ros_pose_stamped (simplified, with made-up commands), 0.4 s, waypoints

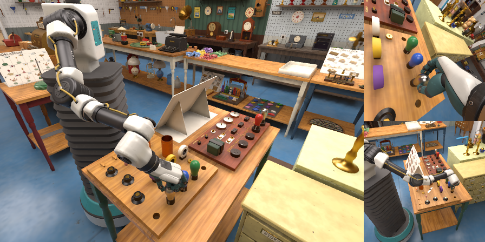R 454 -604 74, 0 0 -100, 99 16 0, 33, tips 15 23 124, 23 70 125, 6 71 125, -10 40 63, -21 39 57. Base. Camera 480 -1033 597, 2 86 -51, 100 -1 1
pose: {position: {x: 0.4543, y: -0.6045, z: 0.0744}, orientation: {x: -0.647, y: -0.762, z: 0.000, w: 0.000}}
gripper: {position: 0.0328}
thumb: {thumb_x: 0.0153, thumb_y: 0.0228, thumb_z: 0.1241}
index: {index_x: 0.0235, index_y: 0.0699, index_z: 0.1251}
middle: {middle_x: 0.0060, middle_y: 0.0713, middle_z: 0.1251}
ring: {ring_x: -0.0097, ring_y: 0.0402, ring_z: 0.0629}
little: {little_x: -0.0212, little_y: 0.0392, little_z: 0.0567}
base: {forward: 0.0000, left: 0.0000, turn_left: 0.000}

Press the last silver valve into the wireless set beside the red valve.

pose: {position: {x: 0.4542, y: -0.6095, z: 0.1094}, orientation: {x: -0.648, y: -0.762, z: -0.002, w: 0.005}}
gripper: {position: 0.0179}
thumb: {thumb_x: 0.0161, thumb_y: 0.0338, thumb_z: 0.1221}
index: {index_x: 0.0235, index_y: 0.0638, index_z: 0.1241}
middle: {middle_x: 0.0060, middle_y: 0.0652, middle_z: 0.1231}
ring: {ring_x: -0.0097, ring_y: 0.0402, ring_z: 0.0580}
little: {little_x: -0.0208, little_y: 0.0395, little_z: 0.0539}
base: {forward: 0.0005, left: 0.0004, turn_left: 0.000}
